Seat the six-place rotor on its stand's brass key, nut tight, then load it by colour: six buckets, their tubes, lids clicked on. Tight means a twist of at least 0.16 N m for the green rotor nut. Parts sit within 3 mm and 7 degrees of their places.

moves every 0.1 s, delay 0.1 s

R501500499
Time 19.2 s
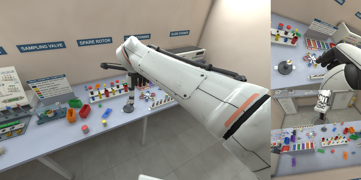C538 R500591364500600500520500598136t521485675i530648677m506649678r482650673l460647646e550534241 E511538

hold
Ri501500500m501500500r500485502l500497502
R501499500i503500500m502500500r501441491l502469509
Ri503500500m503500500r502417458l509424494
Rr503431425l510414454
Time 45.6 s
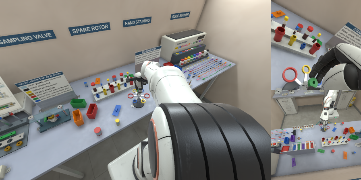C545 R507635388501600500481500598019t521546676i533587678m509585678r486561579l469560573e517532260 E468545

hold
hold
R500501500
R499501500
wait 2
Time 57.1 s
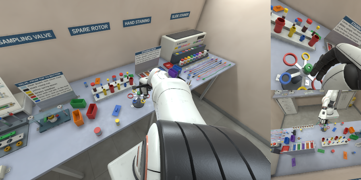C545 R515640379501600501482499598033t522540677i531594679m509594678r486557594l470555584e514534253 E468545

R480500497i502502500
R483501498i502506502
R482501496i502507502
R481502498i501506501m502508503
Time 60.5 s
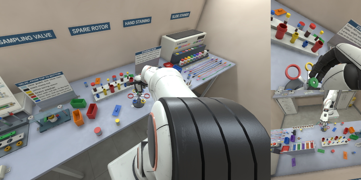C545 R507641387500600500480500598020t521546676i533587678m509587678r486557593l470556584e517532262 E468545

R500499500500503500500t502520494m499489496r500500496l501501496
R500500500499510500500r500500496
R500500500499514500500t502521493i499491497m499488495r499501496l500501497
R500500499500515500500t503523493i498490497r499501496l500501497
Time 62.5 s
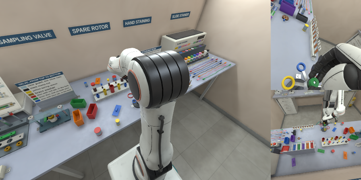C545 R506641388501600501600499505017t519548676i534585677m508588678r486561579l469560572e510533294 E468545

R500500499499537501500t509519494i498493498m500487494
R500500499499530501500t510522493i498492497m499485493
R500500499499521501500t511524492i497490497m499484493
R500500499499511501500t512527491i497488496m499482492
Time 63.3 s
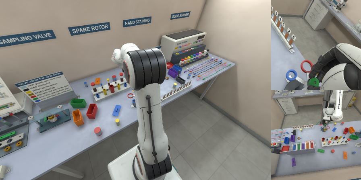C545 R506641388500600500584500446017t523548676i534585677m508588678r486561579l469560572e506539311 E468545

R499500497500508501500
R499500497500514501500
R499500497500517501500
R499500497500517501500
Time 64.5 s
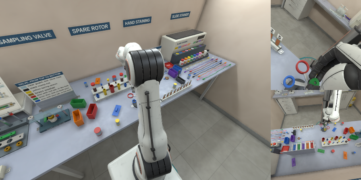C545 R507641388501600499563499422016t526549676i533583677m509589679r486561579l469560572e506542317 E468545

R497500497501516501500
R497500497501510501500i498492498m498479490
hold
hold
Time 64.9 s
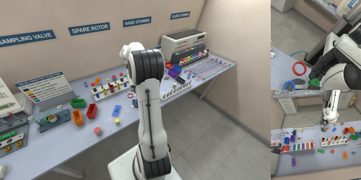C545 R507641388501600500546500411016t522549676i533582677m510590679r486561579l469560572e507543320 E468545

Rt503524491i498493497m498479490
Rt502512497i499497499m499490496
Rt500499500i500501500m501500500
Rm501501500
Rt500499500i500501500m500502500
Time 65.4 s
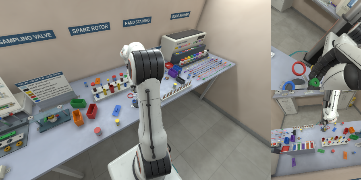C545 R507641388500600500545500411019t522547676i534584677m510591679r486561579l469560572e507543320 E468545

Rt500499500i499501500m500502500
Rt500497500i499502500m500503500
Rt499494500i499505500r500499502l500499502
Rt499494500i500506499m499501499r500497509l501497507
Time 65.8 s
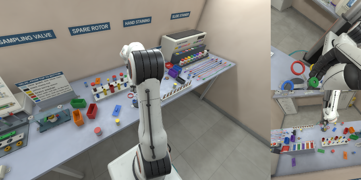C545 R506641388500600500545500411025t522544676i534589678m510594679r486561579l469560572e508543320 E468545

R500499499t499496500i500506499r500498506l501498505
Ri500502500r500496506l501498507
R501499499r500497505l500500504
Rm500499500l500500504
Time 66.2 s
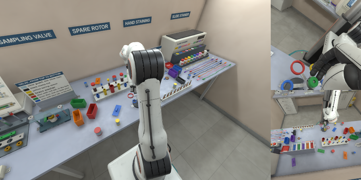C545 R506641388500600500545500411033t521540676i533594677m509594678r486557588l469557580e508543320 E468545

R501499498r500500503l500500502
Rr500501502l501500502
R501499499r500501502l501499502
Rr500501502
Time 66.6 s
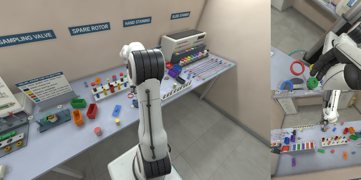C545 R506641387500600500545500411032t521539676i533593678m509593678r486556592l470557583e508543319 E468545

hold
Rl500499501
hold
hold
R501499499
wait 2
Rt500499501i500501501m500499500
Rt500504501i500496501m500494500
Rt500504500i500495500
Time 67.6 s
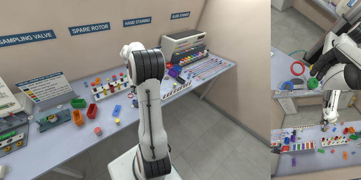C545 R507641387500600500545500411033t521539677i533594678m509592678r486557594l469555585e508543319 E468545

Rt500506500i500493500m500494500
Rt500506500i500493500m500494500
Ri500494500m500499500
Rt500502499i500498499m500498499
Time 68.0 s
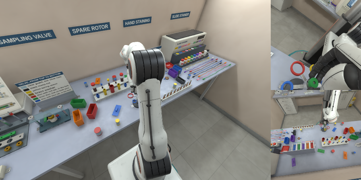C545 R507641387500600500545500411021t521544677i534587679m509587679r486557594l469555585e508543319 E468545

R500500499t502519493i498491496m499490495r500501498l501501498
Rt504535486i497483493m499482491r500500496l501501496
Rt503533488m499483492r500500496
Rr500500496l501501496
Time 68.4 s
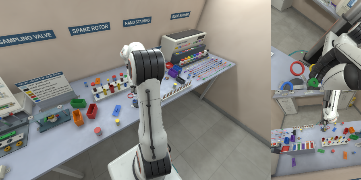C545 R507641387500600500545500411018t522546676i533585678m509586678r486557591l470556582e508543319 E468545

R500499499500504500500r500500496l501501496
R500499499500511500500i497485495m499483492r500500496
R500499499500516500500r500501496l500501497
R500499499501517500500t505534487i497485495m499481492r499501496l500501497
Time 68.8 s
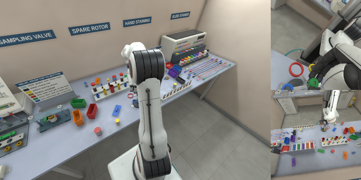C545 R507641387500600499536499407018t519546676i533584678m509587678r486557586l470557577e508544321 E468545

R500499499501517501500t508538485i497483494m499479490r499501496l500501497
R499499499500516501500t510542482i497481493m499476488r499501497l500501497
R499499499500517501500t512544480i497481492m498474487r500502497
R499499499501517501500l500501498
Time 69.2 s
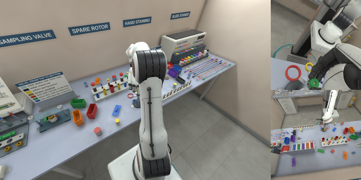C545 R507641387500600499512499401016t515547676i534582677m511588679r486558581l469559574e510545323 E468545

R499499499501517501500t515544481r500502499
R499498498501517500500
R499498498501513500500t518542481m498473486r499502499
R498498499501507501500t520543481
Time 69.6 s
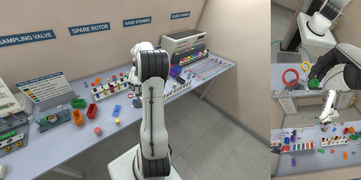C545 R507641387501600499488499401014t511549675i535581677m509588679r486560580l469560572e513545324 E468545

R498498499
Rt522542481i495482493m502475487
hold
R499498498501505500500t520542481i494480492
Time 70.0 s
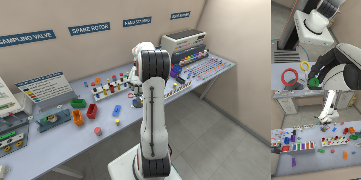C545 R507641387500600499485499401014t515549675i535583678m506586678r485561579l469560572e514545324 E468545

R501498498501510500500
R501498498501513500500t519543481i494478491
R502498498501515500500
R503498499501512500500
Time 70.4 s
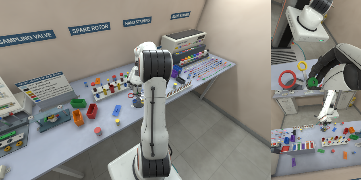C545 R506641387500600499471499404015t516548675i534585678m509584678r485561579l469560572e515545323 E468545

Rt520544480i495476490m499478488
hold
Rt521544480
Rt520542482
Rt511521494i497489496m499489495
Rt499500500i500501500m499500500
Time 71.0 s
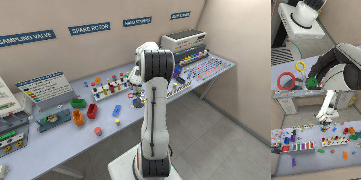C545 R506641387499600499465499406015t516548675i535585678m510584678r485561579l469560572e516544323 E468545

R504497499t500499500m500501500
Rt501499500i500502500m500502500
R502494499t502499500i500502500m501502500
R501489499t501498499i500503499m500502499
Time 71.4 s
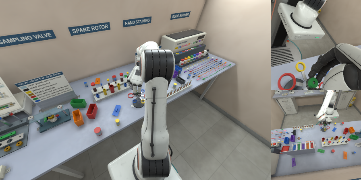C545 R507640387499600500464499407020t514545676i535587678m509587679r485561579l469560572e516544323 E468545

R500480500500498499500t503492500i499508500m500508499r500499502l500499502
R499470503500496500500t504487501i499512500m500513499r500497509l501497507
R497474508500491500500t504488501i499511500m500512500r500498506l501498505
R496490512500486500500t503493501r501496506l501498507
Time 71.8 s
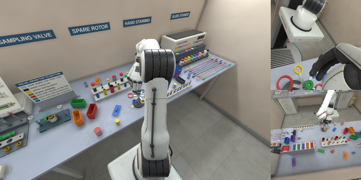C545 R507632388499600500467500406036t518538676i534595678m509596678r486559583l469558575e516543321 E468545

R495502515500483499500r500497505l501499506
R495504516500481499500
R495503515500481500500t501500500r500500503
R495503515500482500500r500501502l500500502
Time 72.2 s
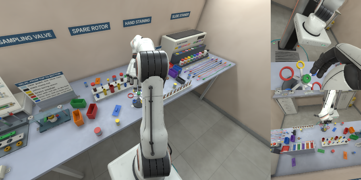C545 R505630394500600500491500400050t521531677i534601678m509602678r486556591l470556583e512547327 E468545

R495504515500482499500r500501502
R496504515501482499500r500501502
R496503515501482500500
R496502515500483500500
